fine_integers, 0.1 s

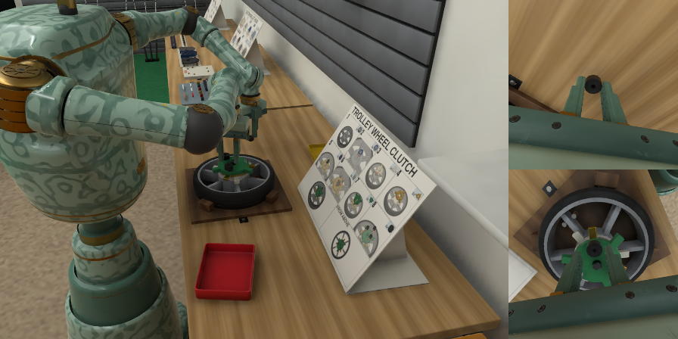R 367 87 120, -1 0 -100, -99 17 1, 33. L 407 397 39, 0 -1 -100, 75 66 -1, 24. Base. Camera 501 -909 679, -5 86 -51, 100 6 -1
36747,8724,12027,20185,-24016,-67,3301,40697,39660,3897,12928,28629,-183,2373,0,0,0

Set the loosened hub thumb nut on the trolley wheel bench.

36778,8665,12023,20213,-24040,-110,3301,40772,39580,1444,13594,28276,-43,0,0,14,0
